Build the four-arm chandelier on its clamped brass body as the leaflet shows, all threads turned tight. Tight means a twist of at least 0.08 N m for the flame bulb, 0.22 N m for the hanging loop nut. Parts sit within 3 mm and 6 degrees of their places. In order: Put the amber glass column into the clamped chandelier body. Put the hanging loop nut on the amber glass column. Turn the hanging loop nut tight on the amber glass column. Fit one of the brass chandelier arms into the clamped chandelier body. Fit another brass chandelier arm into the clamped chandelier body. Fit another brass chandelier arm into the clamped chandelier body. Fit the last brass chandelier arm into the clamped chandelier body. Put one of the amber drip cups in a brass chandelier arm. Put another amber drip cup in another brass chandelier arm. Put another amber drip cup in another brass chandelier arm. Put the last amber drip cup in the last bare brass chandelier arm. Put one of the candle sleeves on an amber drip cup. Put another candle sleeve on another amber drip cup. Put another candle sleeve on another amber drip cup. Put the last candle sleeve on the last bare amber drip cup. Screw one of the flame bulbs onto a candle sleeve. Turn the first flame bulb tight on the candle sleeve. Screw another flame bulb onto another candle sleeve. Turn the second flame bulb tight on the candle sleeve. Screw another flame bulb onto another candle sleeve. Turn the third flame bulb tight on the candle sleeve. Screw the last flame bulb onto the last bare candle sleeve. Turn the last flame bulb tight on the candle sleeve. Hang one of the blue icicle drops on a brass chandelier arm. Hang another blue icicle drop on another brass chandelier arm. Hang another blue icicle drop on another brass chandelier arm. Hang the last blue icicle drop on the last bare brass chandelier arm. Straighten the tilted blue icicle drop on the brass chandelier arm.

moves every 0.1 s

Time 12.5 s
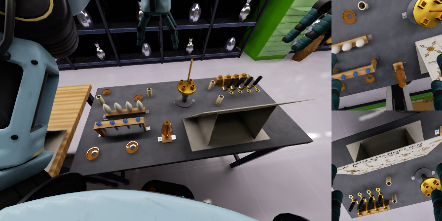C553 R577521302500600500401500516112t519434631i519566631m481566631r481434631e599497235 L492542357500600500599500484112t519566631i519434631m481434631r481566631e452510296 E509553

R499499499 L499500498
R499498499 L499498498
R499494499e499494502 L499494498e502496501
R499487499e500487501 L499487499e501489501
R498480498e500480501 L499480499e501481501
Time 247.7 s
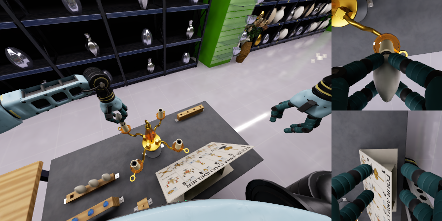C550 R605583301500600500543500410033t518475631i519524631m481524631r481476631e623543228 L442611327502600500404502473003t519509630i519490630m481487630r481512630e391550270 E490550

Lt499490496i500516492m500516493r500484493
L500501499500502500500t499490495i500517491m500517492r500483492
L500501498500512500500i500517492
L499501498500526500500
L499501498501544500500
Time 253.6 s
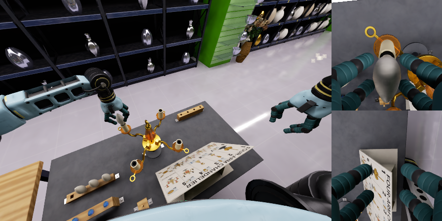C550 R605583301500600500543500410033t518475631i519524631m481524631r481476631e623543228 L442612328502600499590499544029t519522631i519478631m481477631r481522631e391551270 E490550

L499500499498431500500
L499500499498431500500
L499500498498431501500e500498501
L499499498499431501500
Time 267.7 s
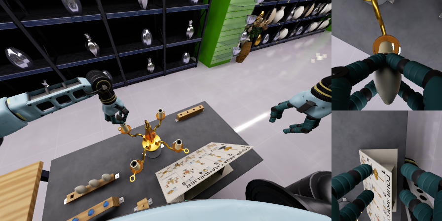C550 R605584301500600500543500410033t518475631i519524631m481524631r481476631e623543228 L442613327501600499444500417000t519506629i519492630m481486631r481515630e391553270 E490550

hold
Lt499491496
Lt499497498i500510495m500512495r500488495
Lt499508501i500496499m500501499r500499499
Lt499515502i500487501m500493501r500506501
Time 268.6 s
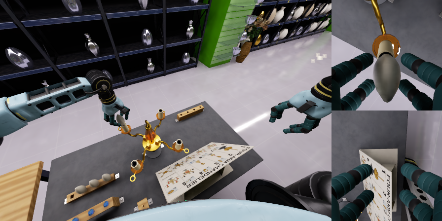C550 R605584301500600500543500410033t518475631i519524631m481524631r481476631e623543228 L442613327501600499444500417031t519524631i519477631m481478631r481523631e391553270 E490550

L500500499500498500500t500498500i500501500
L500500499500487500500
L500500499500473500500
L499499499500456500500
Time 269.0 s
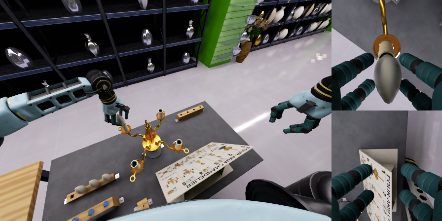C550 R605584301500600500543500410033t518475631i519524631m481524631r481476631e623543228 L443613327501600499462500407028t519522631i519478631m481478631r481522631e391553270 E490550

L499499499499443500500e501497502
L499499499499434500500
L499500499499431501500
L499500499499431501500
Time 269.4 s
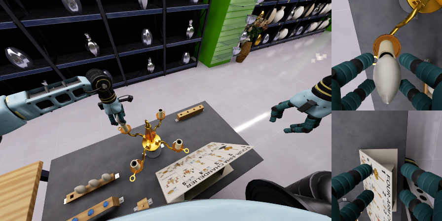C550 R605583301500600500543500410033t518475631i519524631m481524631r481476631e623544228 L442613327501600499541499409028t519522631i519478631m481478631r481522631e391551270 E490550

L499500499498431500500
L499499499499431500500
L498499499499431500500
L498499499499431501500
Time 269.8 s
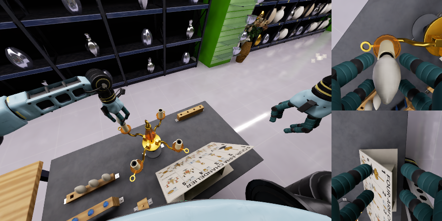C550 R605583301500600500543500410033t518475631i519524631m481524631r481476631e623544228 L442612327502600499596498471028t519522631i519478631m481478631r481522631e391552270 E490550

L498500499499431501500e500496501
L499500499499431501500
L499500498499431500500
L499499498499431500500
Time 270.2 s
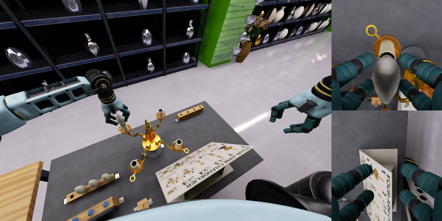C550 R605583301500600500543500410033t518475631i519524631m481524631r481476631e623543228 L442613327502600499584499554028t519522631i519478631m481478631r481522631e391551270 E490550

L499499498499431500500
L499499498498432501500
L499500498498432500500
L499500498498431500500
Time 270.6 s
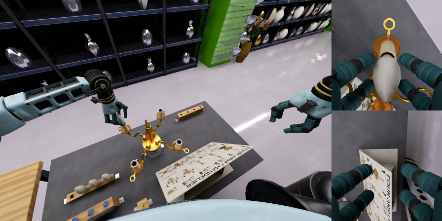C550 R605583301500600500543500410033t518475631i519524631m481524631r481476631e623543228 L442613327503600499515501599028t519522631i519478631m481478631r481522631e391552270 E490550

L500500499499431501500e500499500
L500500498499431501500
L500499498499433501500
L499499498499443500500
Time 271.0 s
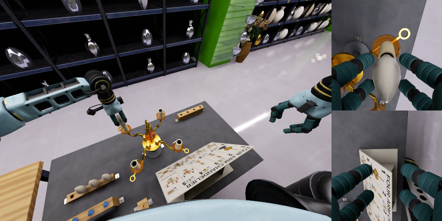C550 R605583301500600500543500410033t518475631i519524631m481524631r481476631e623543228 L442613327502600500436501577028t519522631i519478631m481478631r481522631e390552269 E490550

L499499499499457500500
L499500499499475500500
hold
L500500499500497500500
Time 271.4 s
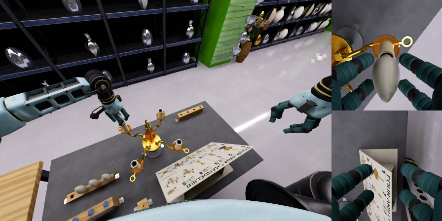C550 R605583301500600500543500410033t518475631i519524631m481524631r481476631e623543228 L442613327502600500416502554028t519522631i519478631m481478631r481522631e391552269 E490550

hold
hold
Lt500495500i500504500m500505500r500495500
hold
Lt500495500i500504500m500505500r500495500
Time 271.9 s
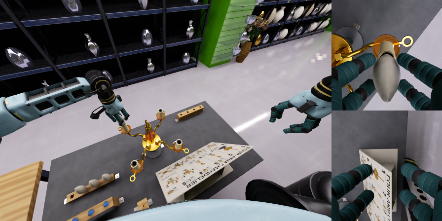C550 R605583301500600500543500410033t518475631i519524631m481524631r481476631e623543228 L442613327502600500416502554022t519519631i519480631m481481631r481519631e391552270 E490550

Lt500495500i500504500m500505500r500495500
Lt500495500i500504500m500505500r500495500
Lt500494500i500504500m500505500r500495500
Lt500500499i500504500m500501500r500495500
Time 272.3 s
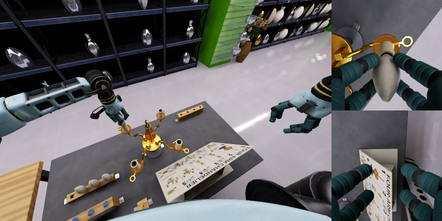C550 R605583301500600500543500410033t518475631i519524631m481524631r481476631e623543228 L442613327502600500416502554014t519514632i519484631m481485632r481514631e391552270 E490550

Lt500501499i500505500m500500499r500497500
Lt500494498i500506498m500508497r500493498
Lt500488496i500512495m500516494r500487494
L499500498500502500500t500488496
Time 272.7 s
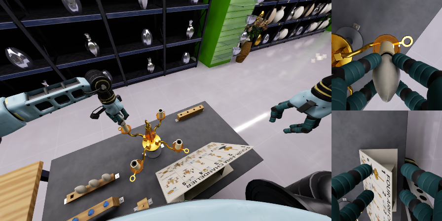C550 R605583301500600500543500410033t518475631i519524631m481524631r481476631e623543228 L442613327502600500416502554010t519512631i519487631m481486631r481512631e391552269 E490550

L499500498500512499500i500512495r500487494e499496500
L499499498500526499500
L499499499501543499500
L499499499502557500500i500512494m500514494r500487494
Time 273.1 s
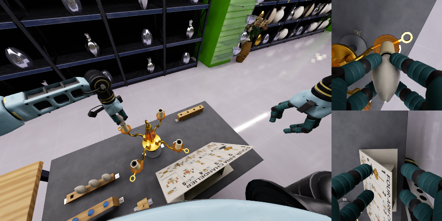C550 R605583301500600500543500410033t518475631i519524631m481524631r481476631e623543228 L442613327503600499434502575008t519511630i519487631m481487631r481511631e391551269 E490550

L499500499502564500500t499490496i500514494m500516493r500485493
L499500499502567500500t499489495i500516492m500518492r500483492
L499499500501567499500i500517492m500519491r500483491
L499499500501567499500
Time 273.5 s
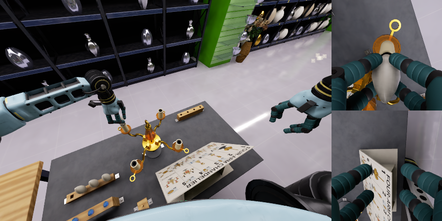C550 R605583301500600500543500410033t518475631i519524631m481524631r481476631e623543228 L442613327503600499509501600006t519510630i519487630m481487631r481511630e391552270 E490550

L499499500502567499500
L499499499502567499500e501497502
L499499499502567499500
L499499499502567499500
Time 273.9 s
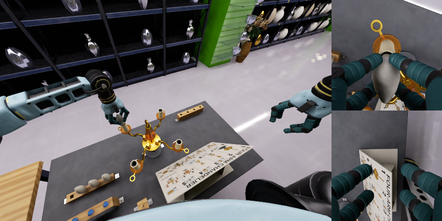C550 R605583301500600500543500410033t518475631i519524631m481524631r481476631e623543228 L442613327502600498580499560006t519510630i519488630m481488631r481511630e391552270 E490550

L499499499502567499500
L499499499502567499500
L499499499502568500500
L499499499501568500500
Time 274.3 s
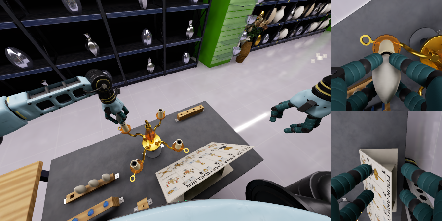C550 R605583301500600500543500410033t518475631i519524631m481524631r481476631e623543228 L442613327502600499598498481006t519510630i519488630m481488630r481511630e391552270 E490550

L499499498501567499500
L499499498501567499500e500498500
L499500498501567499500
L499500498501565499500
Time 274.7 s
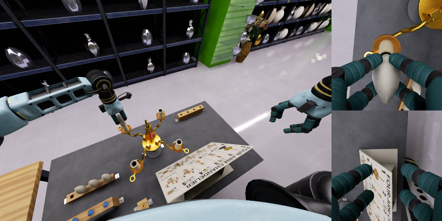C550 R605583301500600500543500410033t518475631i519524631m481524631r481476631e623543228 L442613327501600499551498414006t519510630i519488630m481488630r481511630e391552270 E490550

L499499498501551499500
L499499498501534500500t499491496i500514494m500515493r500486493
L499500498501518500500t499493497i500512495m500513494r500487494
Lt499492497i500514494m500513494r500485493
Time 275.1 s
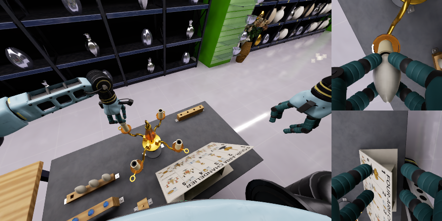C550 R605584301500600500543500410033t518475631i519524631m481524631r481476631e623543228 L442613327501600499505499400006t521509629i519487630m481490630r481512630e391553270 E490550

L499500498t498491496i500516493m500515493r500483492
Li500517492m500516492r500482492
hold
Lr500483492
hold
L500500498500504500500
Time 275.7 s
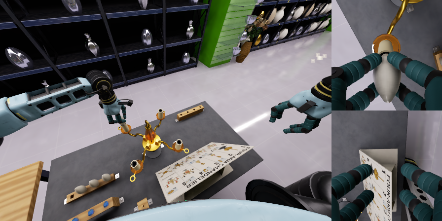C550 R605584301500600500543500410033t518475631i519524631m481524631r481476631e623543228 L442613327501600499503499400005t521508629i519487630m481491630r481510630e391553270 E490550

L500500498500509500500
L500500498500513500500
L500500498500514500500
L500500498500511500500
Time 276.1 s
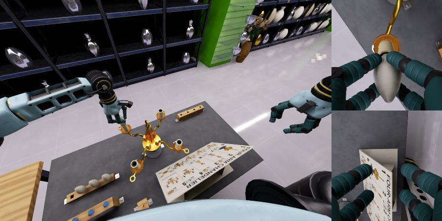C550 R605584301500600500543500410033t518475631i519524631m481524631r481476631e623543228 L443613327501600499490499401004t522507629i519487630m481492629r481510630e391553270 E490550

L500500498500507500500
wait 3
Lt498495498i500515494m500510495r500487494
Lt498504500i500504498m500499499r500498498
Lt498515502i500492501m500486502r500511501
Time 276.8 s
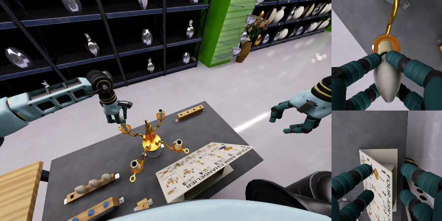C550 R605584301500600500543500410033t518475631i519524631m481524631r481476631e623543228 L443613327501600499486499401004t522507629i519486630m481492629r481511630e391553270 E490550

Lt498519502i500488501m500482502r500515501
Lt498520502i500487501m500481502r500515501
Lt497511501i500492501m500489501r500512501
L499499499t498503500m500496500r500504500
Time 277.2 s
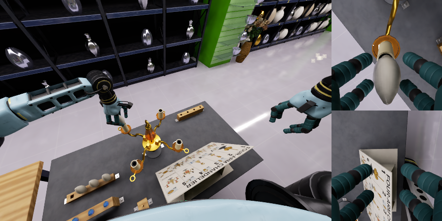C550 R605584301500600500543500410033t518475631i519524631m481524631r481476631e623543228 L443614327501600499486499401036t520527631i519475631m481474631r481526631e391553270 E490550

Lt499499500i500499500
L498493499r500498500
L498482499
L498469497
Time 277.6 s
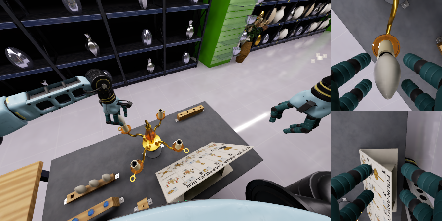C550 R605584301500600500543500410033t518475631i519524631m481524631r481476631e623543228 L442611327501600499485499401036t519526631i519474631m481474631r481526631e391552270 E490550

L497459494500499500500
L491459483500496500500
L482465467500493500500e479483474
L473481454500490500500e472491463
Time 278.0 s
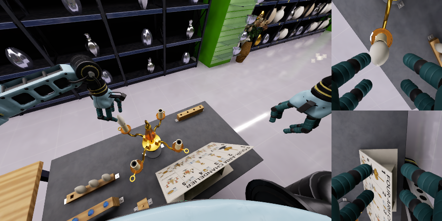C550 R605584301500600500543500410033t518475631i519524631m481524631r481476631e623543228 L439597322501600500489500401036t519526631i519474631m481474631r481526631e387546265 E490550

L468499447499488500500
L466516447499486500500
L465528450499484500500
L466536453499483501500
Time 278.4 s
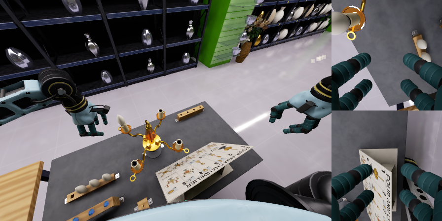C550 R605584302500600500543500410033t518475631i519524631m481524631r481476631e623544229 L428601305501600501506501400036t519526631i519474631m481474631r481526631e376549248 E490550

L467540456499483501500
L468541457499483501500
L468542458499482500500
L468542458499482500500
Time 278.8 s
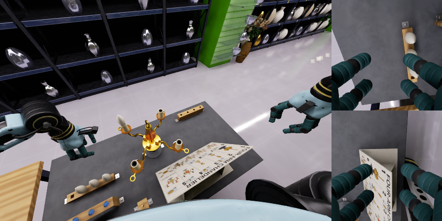C550 R605584302500600500543500410033t518475631i519524631m481524631r481476631e623543229 L416616290501600501527500404036t519526631i519474631m481474631r481526631e371553228 E490550

L469542458499483500500
L469542459500484501500
L469542459500485501500e507499455
L470541459500486501500e509498459
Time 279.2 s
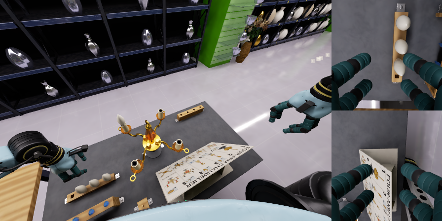C550 R605584302500600500543500410033t518475631i519524631m481524631r481476631e623544229 L405631275500600500546500411036t519526631i519474631m481474631r481526631e372553210 E490550

L471539459499488500500e509496464
L474534464500491500500e507495471
L480526471500494500500e506496480
L487516481500496501500
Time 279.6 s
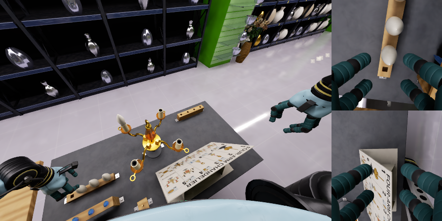C550 R605583302500600500543500410033t518475631i519524631m481524631r481476631e623544229 L396643263500600500557500418036t519526631i519474631m481474631r481526631e375551199 E490550

hold
L498503496
hold
L500500500
